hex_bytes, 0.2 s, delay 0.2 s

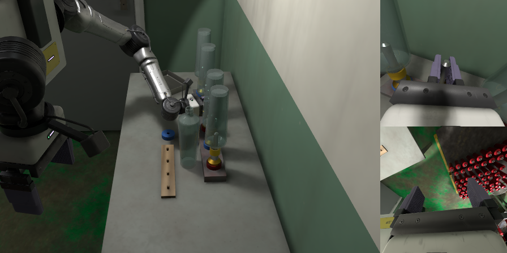R -208 375 381, 0 100 0, -15 0 -99, 94. L 99 754 1214, 94 0 34, 34 0 -94, 15. Base. Camera 915, 1 59 81, 100 -2 0

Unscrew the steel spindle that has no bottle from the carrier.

8008008008008008000007FE8027FB800800800AE3800800800
